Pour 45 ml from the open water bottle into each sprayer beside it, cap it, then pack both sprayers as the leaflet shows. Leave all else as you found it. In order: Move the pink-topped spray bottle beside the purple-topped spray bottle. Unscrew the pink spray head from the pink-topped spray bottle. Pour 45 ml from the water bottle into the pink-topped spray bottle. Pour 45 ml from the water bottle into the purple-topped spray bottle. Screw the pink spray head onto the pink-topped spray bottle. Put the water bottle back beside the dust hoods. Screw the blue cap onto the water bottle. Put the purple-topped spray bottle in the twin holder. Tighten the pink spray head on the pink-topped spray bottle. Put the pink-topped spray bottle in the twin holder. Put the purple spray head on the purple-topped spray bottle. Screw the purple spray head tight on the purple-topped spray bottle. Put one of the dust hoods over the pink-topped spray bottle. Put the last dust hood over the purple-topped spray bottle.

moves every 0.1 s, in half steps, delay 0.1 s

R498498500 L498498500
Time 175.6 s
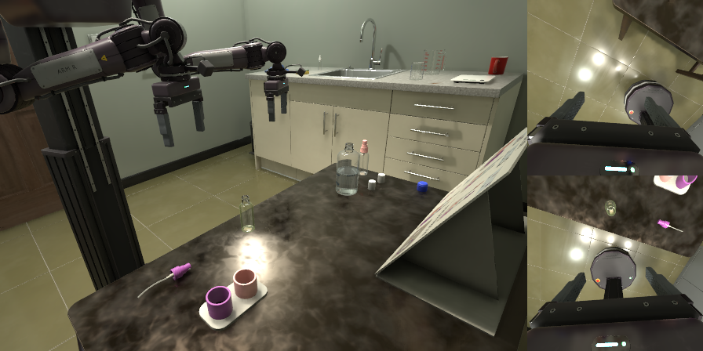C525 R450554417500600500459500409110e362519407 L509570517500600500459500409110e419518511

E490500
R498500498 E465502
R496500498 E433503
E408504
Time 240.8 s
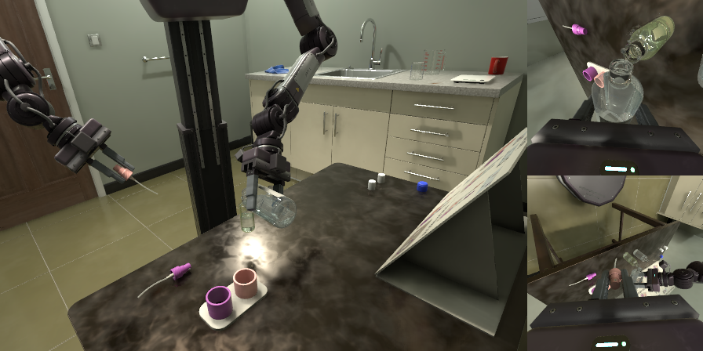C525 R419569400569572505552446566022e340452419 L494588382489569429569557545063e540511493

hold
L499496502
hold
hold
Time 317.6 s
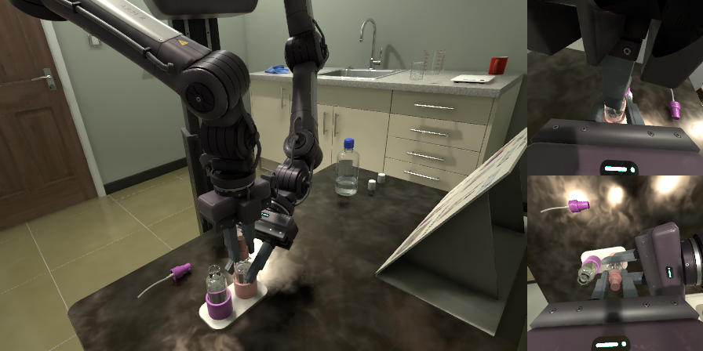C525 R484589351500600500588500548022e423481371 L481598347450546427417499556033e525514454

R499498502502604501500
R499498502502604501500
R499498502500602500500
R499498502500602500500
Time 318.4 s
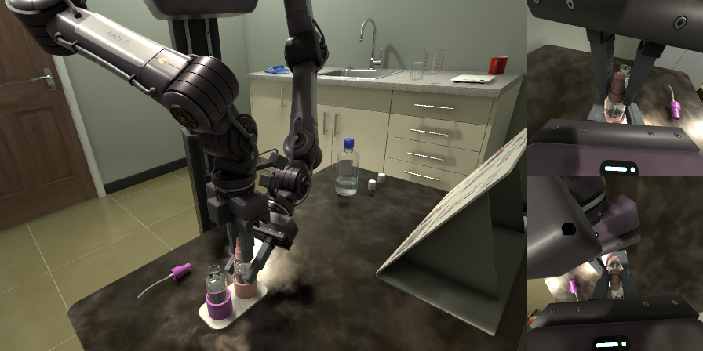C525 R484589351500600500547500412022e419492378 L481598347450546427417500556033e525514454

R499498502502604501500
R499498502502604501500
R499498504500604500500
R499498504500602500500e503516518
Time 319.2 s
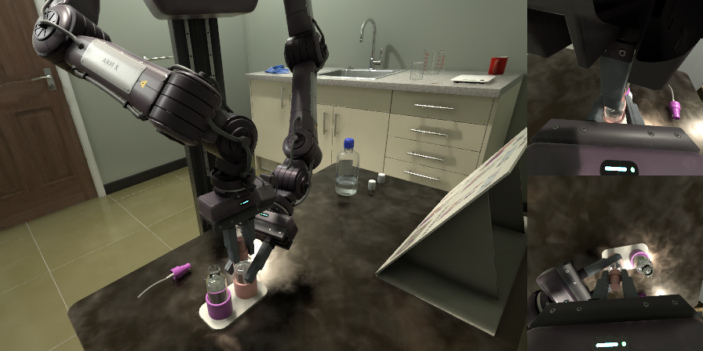C525 R483589351500600500411500454022e419502388 L481598347450546427417500556033e525514454

R501498504501604498500
R501498504501604498500
R501498502501602498500e508518529
R501498502501602498500
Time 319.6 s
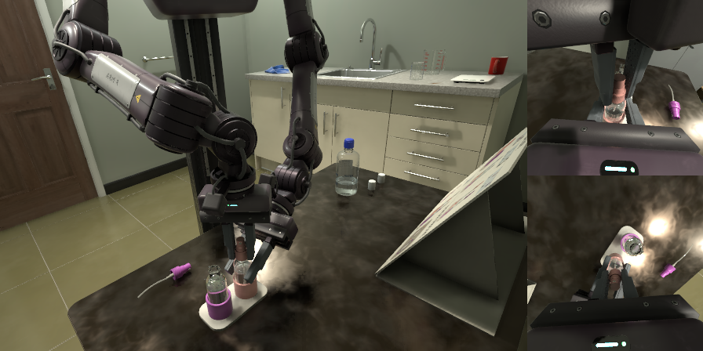C525 R483590351500600500405500531022e420507396 L481598347450546427417500556033e525514454

R501498502500580500500
R501498502500538500500
hold
hold
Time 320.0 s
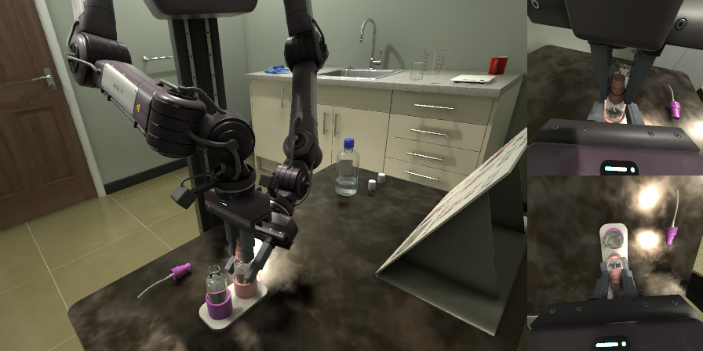C525 R483590351500600500429500570022e420509400 L481598347450546427417500556033e525514454

R501498502500498500514
hold
hold
hold
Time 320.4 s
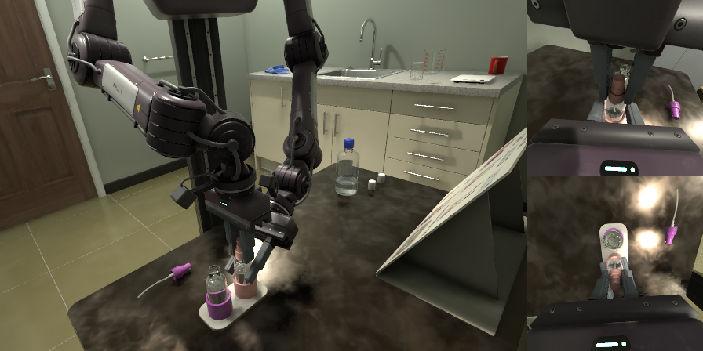C525 R484590351500600500429500570035e421509400 L481598347450546427417500556033e525514454

R499498502500494500500
R499498502500458500500
R498498501498420499500
R498498501500404500500e493474457
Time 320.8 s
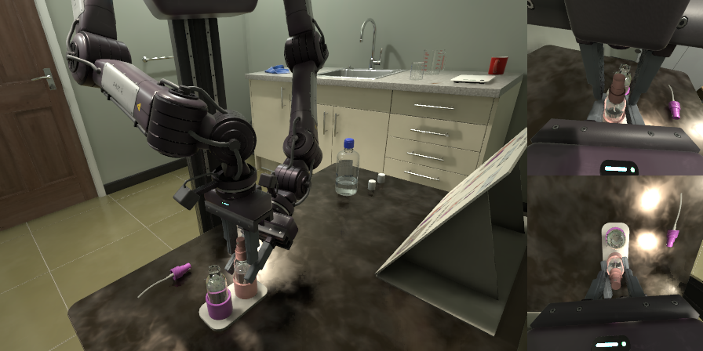C525 R484590351500600500415500552036e420508397 L481598347450546427417500556033e525514454

R498498501500402500500
R499498502500400500500
R499500504502400501500
R499500504502400501500
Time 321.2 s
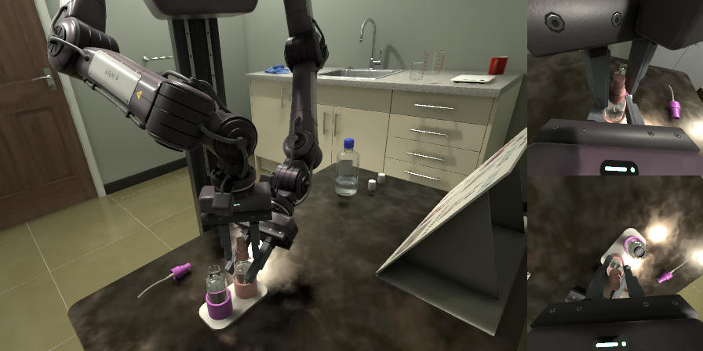C525 R484589351500600500402500479036e419502389 L481598347450546427417500556033e525514454

R499498502500402500500
R499498502500402500500
R499500504500400500500
R499498502500400500500
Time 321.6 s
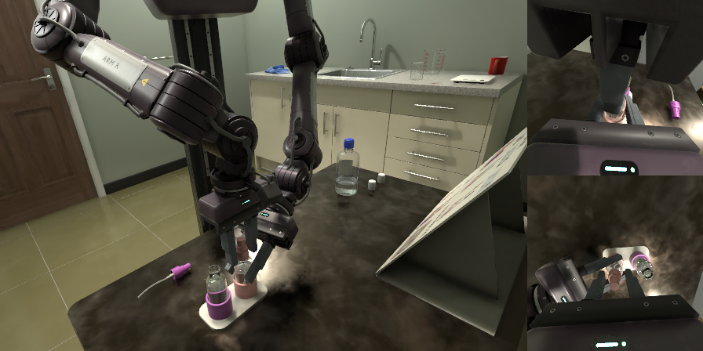C525 R484590351500600500443500418036e419498383 L481598347450546427417500556033e525514454

R499498502500400500500
R499498502500402500500
R491500502499400502500
R494498500500400500500
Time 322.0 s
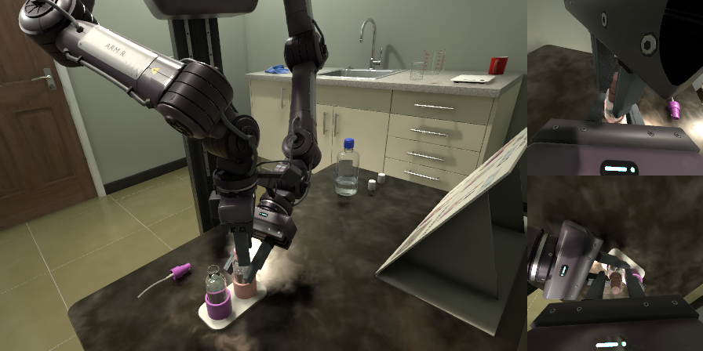C525 R484590351500600500516500401036e419493379 L481598348450546427417500556033e525514454

R499498502500400500500e514472479
R499500502498402499500
R502498501498402499500
R501498502499400502500
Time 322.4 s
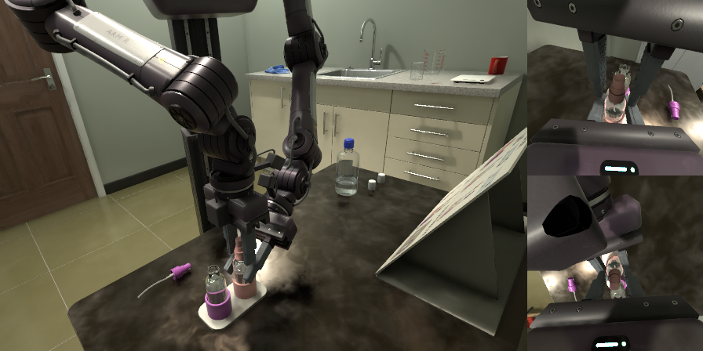C525 R483590351501600500579499439036e420487375 L481598347450546427418500557033e525514454

R501496502500400500500
R501498502500400500500
R499498502500400500500
R500500506500400500500
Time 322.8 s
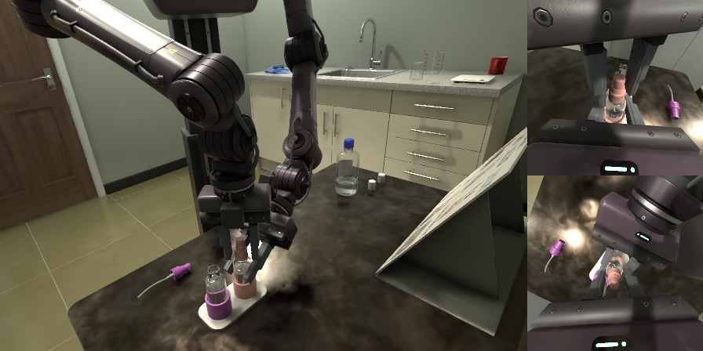C525 R484589350500600500599500511036e423482372 L481598348450546427417500556033e525514454

R500500506500408500500
R501498504500444500500
R499500504500480500500
hold
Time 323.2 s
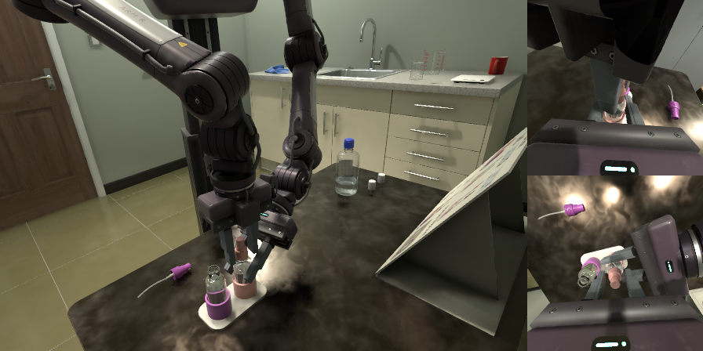C525 R484589351500600500580500561036e424479370 L481598348450546427417500556033e525514454

hold
R499500502500500500477
R499500502
hold
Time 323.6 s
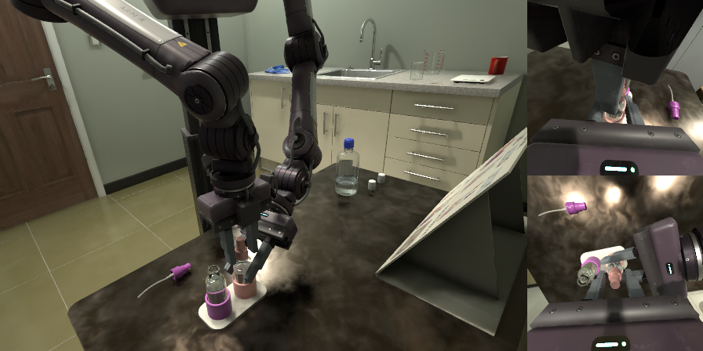C525 R484589351501600500579499561036e424479370 L481598348450546427417500556033e525514454

hold
hold
hold
R499498502500508500500
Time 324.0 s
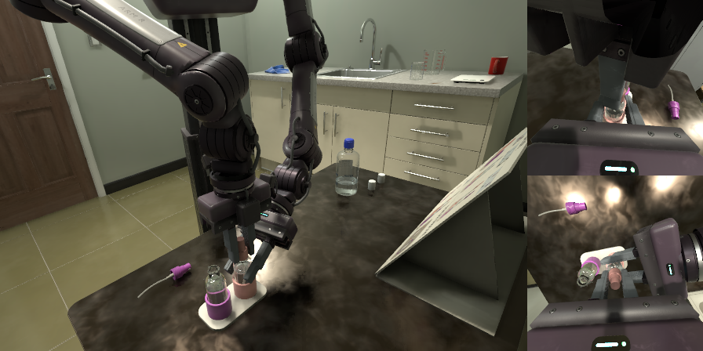C525 R483590351501600500579499561022e424479370 L481598348450546427417500556033e525514454

R499498502500546500500
R499500502500584500500
R499500502500600500500
R501498502500604500500
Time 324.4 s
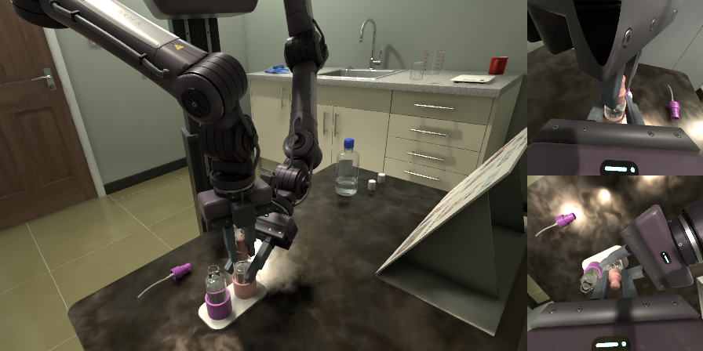C525 R483590351500600500597500522022e422483372 L481598348450546427418499557033e525514454

R501500502502604501500
R501500502502604501500
R501498502500604500500
R501498502501604498500e501518513
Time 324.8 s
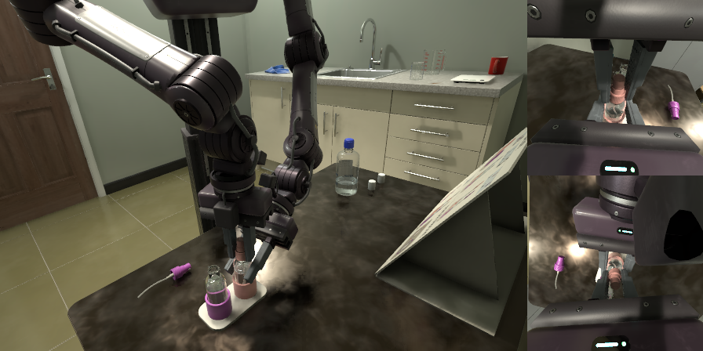C525 R483590351500600500584500446022e420489376 L481598347450546427417499556033e525514454

R501500502502602499500
R501498502502602499500
R503498503501604498500
R503498503500604500500
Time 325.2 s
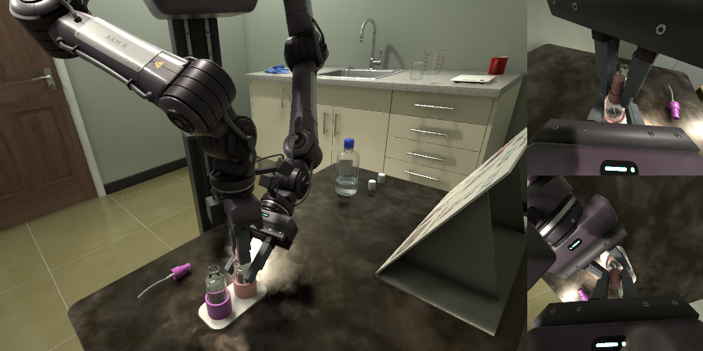C525 R483590351500600500521500402022e419493380 L481598347450547427417499556033e525513454

R501498502502604499500
R501498502501604498500
R501498502501604498500
R501498502501604498500
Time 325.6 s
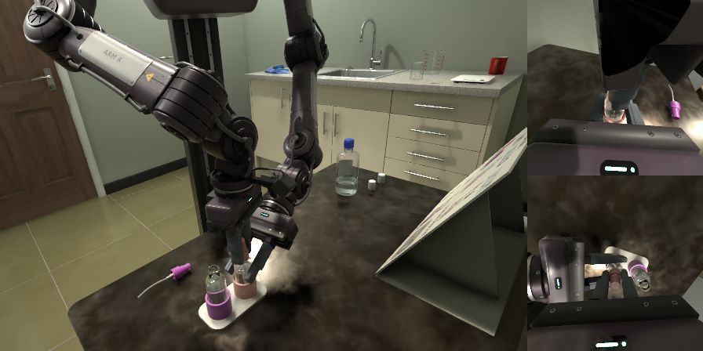C525 R483590351500600499445499417022e419499385 L481598347450546427417500557033e525513454

R502498501501604498500
R502498501501602498500e507518521
R502498501501604498500
R502498501501604498500
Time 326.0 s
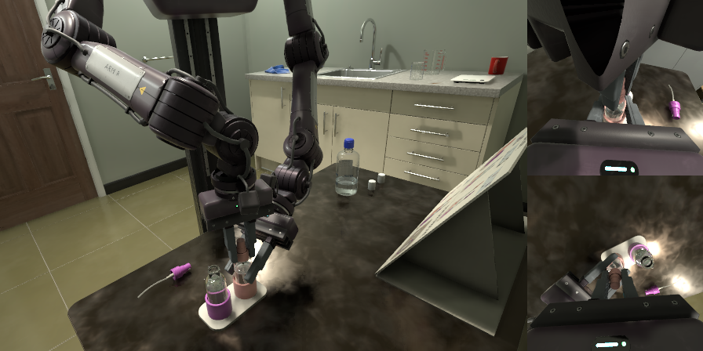C525 R483590351500600500402500480022e419504390 L481598347450546427418500557033e525514454

R499498502500606500500 L501500504
R500500506500600500500
R501500504500562500500
R501500504500524500500
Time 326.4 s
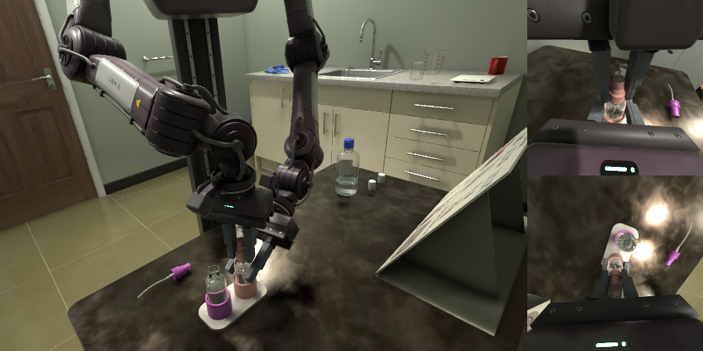C525 R483590351500600500413500550022e420508397 L481598348449546427418500558033e525514454

hold
hold
R499500502500502500516 L499500502500496500515
hold
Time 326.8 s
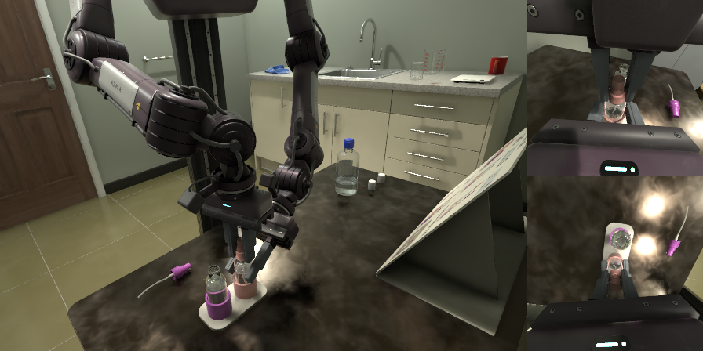C525 R483590351500600501415500553022e420508398 L481598348449546427418500557033e525514454

hold
hold
hold
L500498500500498500500
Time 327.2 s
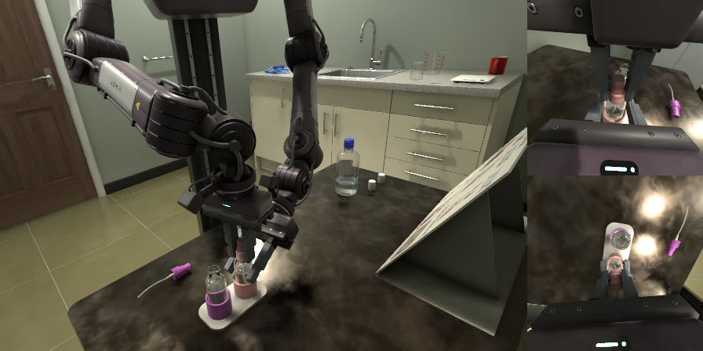C525 R483590351500600501416500554022e420508398 L481598348450546427418500557048e525514454

R499500502498500499500
hold
R499492502 L501494504
R501482502 L505490512
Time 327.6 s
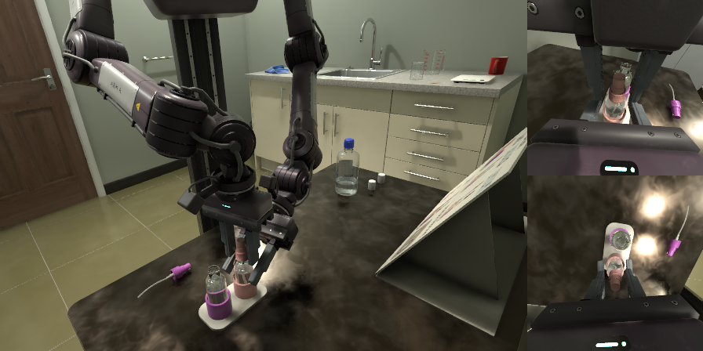C525 R483590351500600500416500554038e420508398 L481598348450546427417500556048e525514455

R501468504500496500500e504496495 L513486522
R496454507499488502500e506498500 L522480533
R488448507497472503500e509506513 L528474541
R480452511496452507500e510512524 L528472543
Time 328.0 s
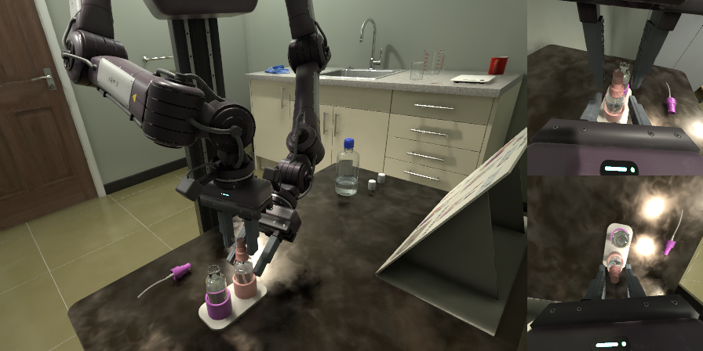C525 R483582351500600499412500548038e420509400 L485595353450547427417500556048e530516466

R471464515494434513500e510516532 L523476537
R466478518494418515500e502518538 L514484525
R461488520495410517500e490518537 L507490512
R459494520497408520500e481514532
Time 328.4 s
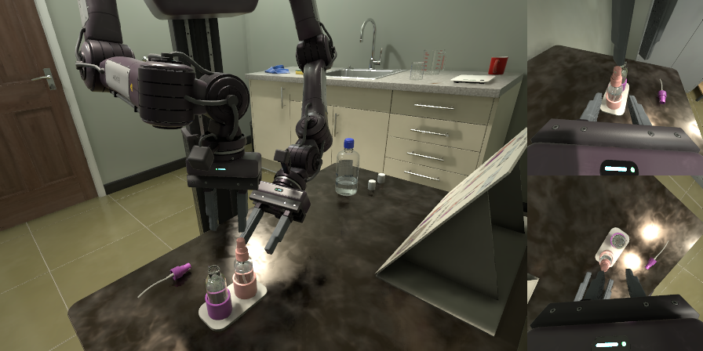C525 R477576355493599493400493496038e420513408 L489591359450547427417500556048e535516473

R460500518500408521500e472510526
R461508520502408521500e462508517
R463516521504408522500e453502504
R461524520508408525500e448498494
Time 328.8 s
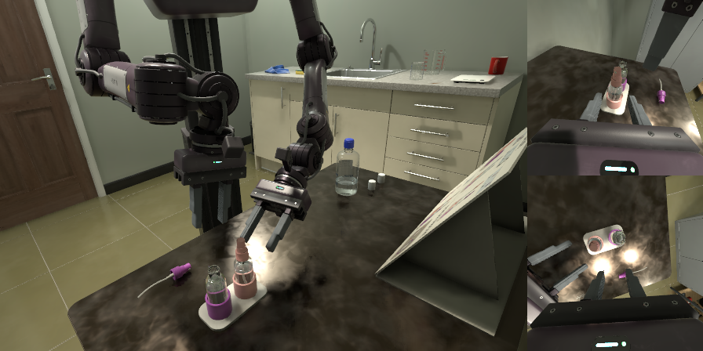C525 R468577358485598485429479433038e411515413 L489590359450546427417500556048e535516473

R463532521510408525500e447490481
R463540521511408526500e452480458
R464546519513410528500
R464552519515410529500
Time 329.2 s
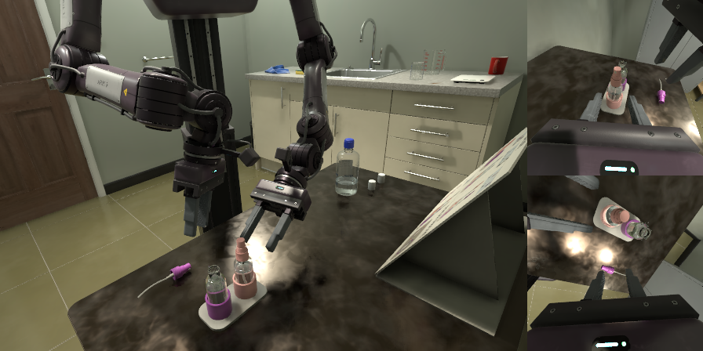C525 R460585363478595479494478403038e401511405 L489590360450546427417500556048e535516473

R464554519517416528500
R466550520518426524500
R475538516514444518500
R484524512509462513500
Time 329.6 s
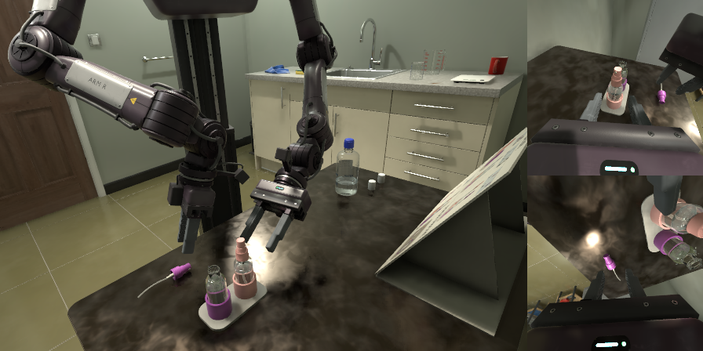C525 R452596366473593476554494416038e398505394 L489590359450546427417500556048e535516473

R493514509504480507500
R499504504501492502500
hold
R499498502
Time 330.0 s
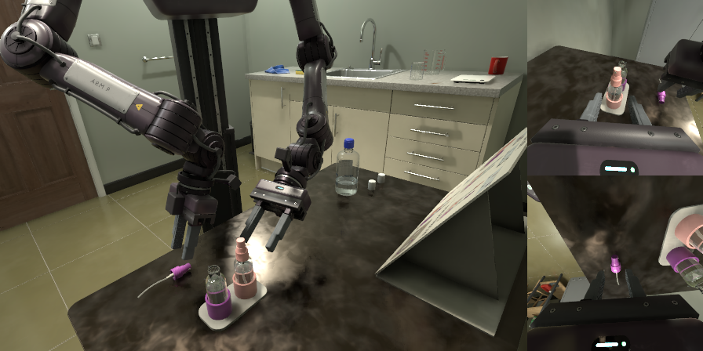C525 R451599367472593475565499424038e398504393 L489590360450546427417500556048e535516473

hold
R498502499500500500504
R497508497
R493520494
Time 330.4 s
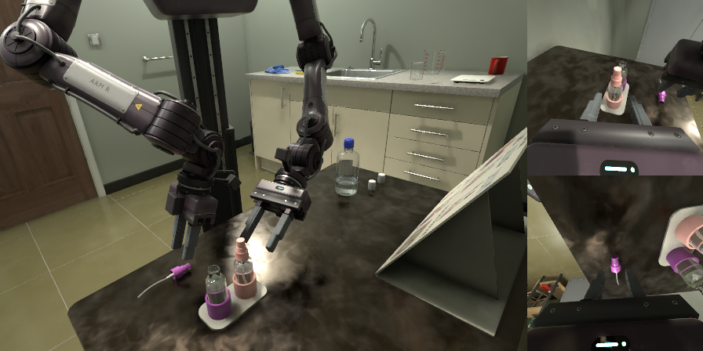C525 R451599367472593475565500424038e398504393 L489590360450546427417500556048e535516473

R490532491
R489536489
R488534490
R491526495
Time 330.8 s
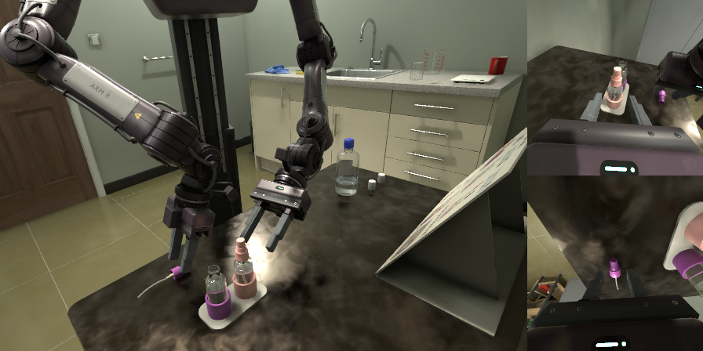C525 R449607364472593476565500424042e399503391 L489590359450546427417500556048e535516473

R494516498
R498508499
hold
hold
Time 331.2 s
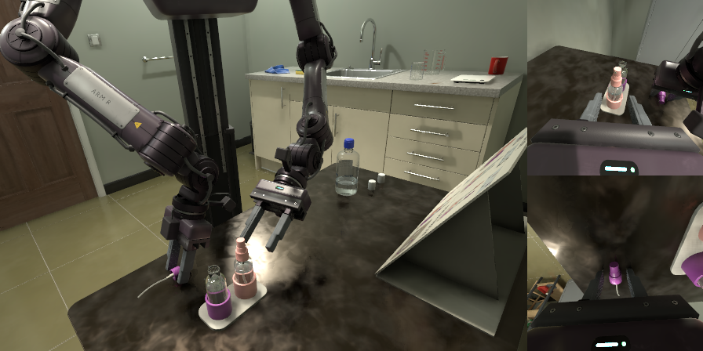C525 R447610364472593475565500424042e400503391 L489590359450546427417500556048e535516473

hold
R499498502500500500471
hold
hold
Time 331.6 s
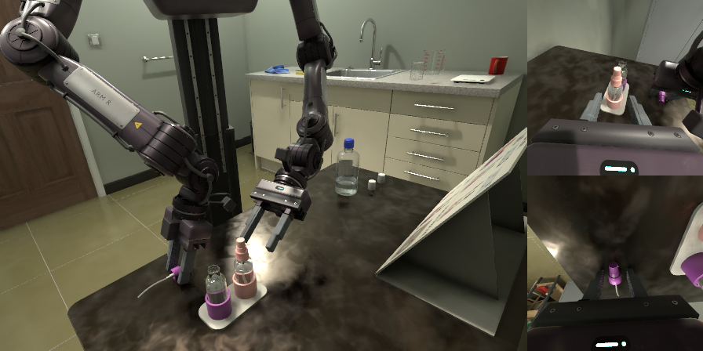C525 R448610363472593475565500424042e400503391 L489590359450546427417500556048e535516473

hold
hold
hold
R499496502 L499494502
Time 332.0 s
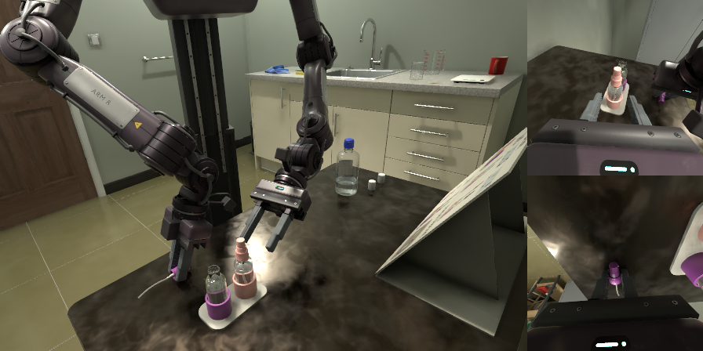C525 R448610364472593476565500424022e400503391 L489590359450546427417500556048e535516473

R499490502 L499484502
R499480502 L501468502
R499468502 L499446502
R499462502502500501500 L499434502
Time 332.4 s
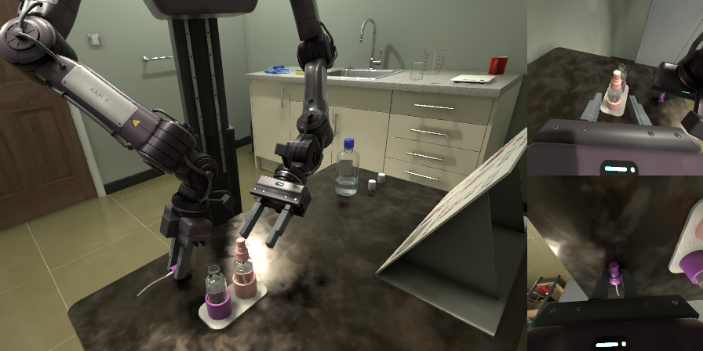C525 R448607364472593475565500424022e398502391 L489585359451547427417500556048e536516477

R499460502 L499432504
R499466502 L499440502
R499478502 L499460502
R499488502 L500478500
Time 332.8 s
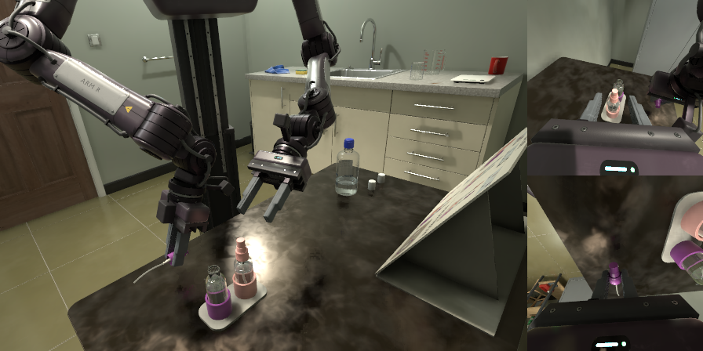C525 R447600364472593476565500424022e396502392 L489572360451547427417500556048e539515481

hold
R500498500
hold
hold
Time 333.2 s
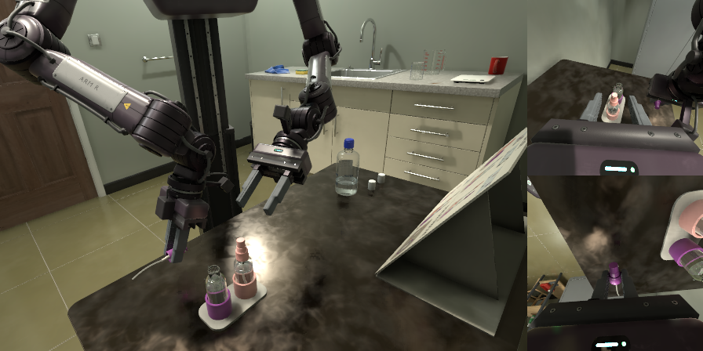C525 R447599364472593476565500424022e396502392 L489570359450547427417500556048e540515481

R499498502 B501497500
B504489500
L498498501 B508477500
B513465500
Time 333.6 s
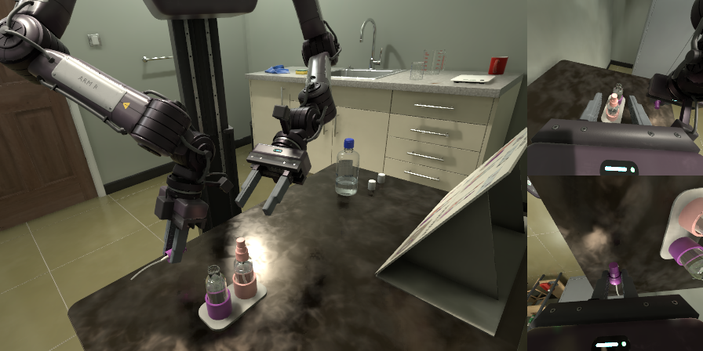C525 R446598362471593476565500424022e392502388 L488570358450546426417500556048e536515478

B516455500
B519449501
B520445501
B521444500
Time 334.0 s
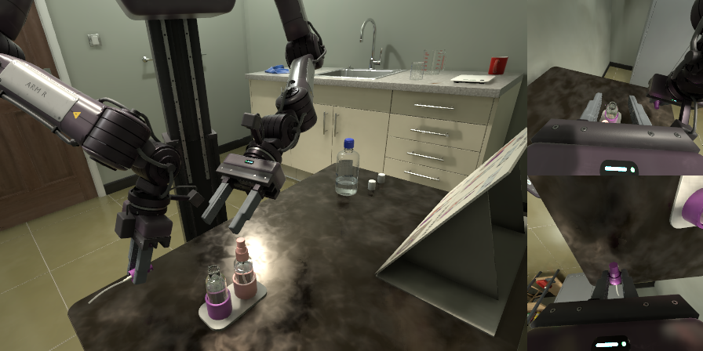C525 R429599346472593476565500424022e375502372 L471570342450546427417500556048e519515462

B520446500
B518450501
B515457501
B512466500
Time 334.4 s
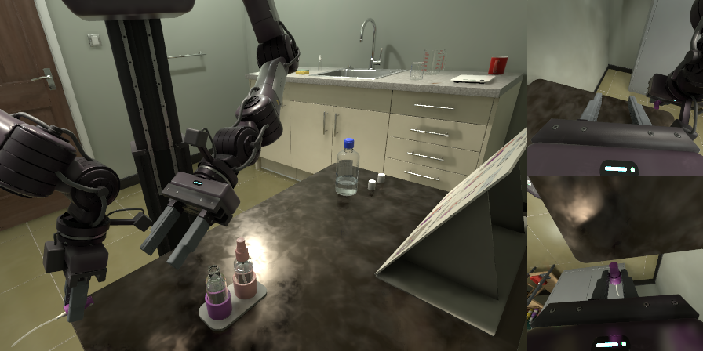C525 R411599329472593476565500424022e358502356 L453570325451547427417500556048e502515446

B509477500
B505489500
hold
hold
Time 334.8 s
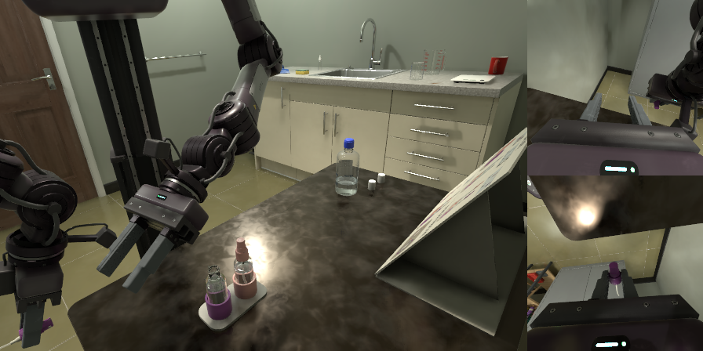C525 R405599323472593476565500424022e354502351 L446570319451547427417500556048e497515442

hold
hold
R495500496500500500500
hold
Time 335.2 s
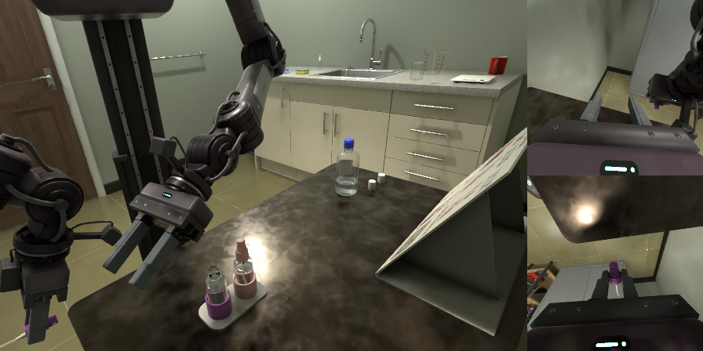C525 R406599324472593476565500424022e354502351 L447570320451546426417500556048e497515441

hold
hold
R511494505502502494500 L511498513506496502496
R523490508506504487500 L525500523514488502500
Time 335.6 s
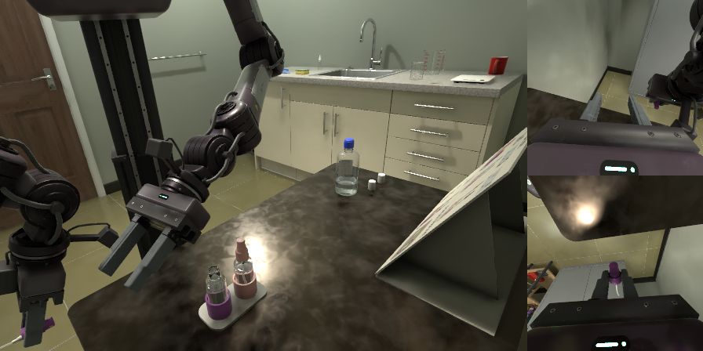C525 R406599323472593476565500424022e353502351 L447570320451547427417500556048e497515442

R541482516513506477500 L544502542524478505500
R561474521520508466500 L562504561535470508500
R576466525525510455500 L578506576545462509500
R586462528527512449500 L591506584551456510500
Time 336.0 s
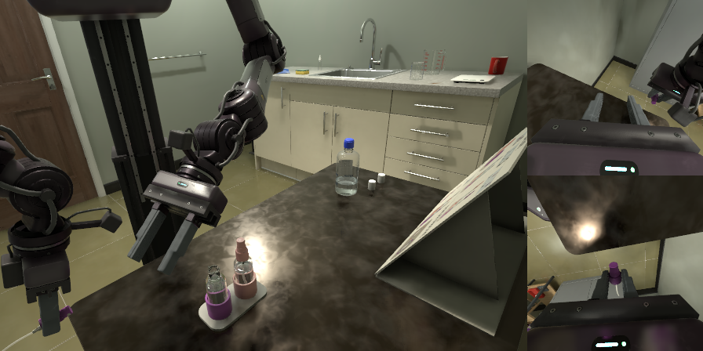C525 R416594326491599488560496420022e350502352 L458571330462561430408485537044e500513454

R590460527527512447500 L596508589553454511500
R592458528529512448500 L594512589554456509500
R592454526529514448500 L590520587554456509500
R592454526527514447500 L586530584551456510500
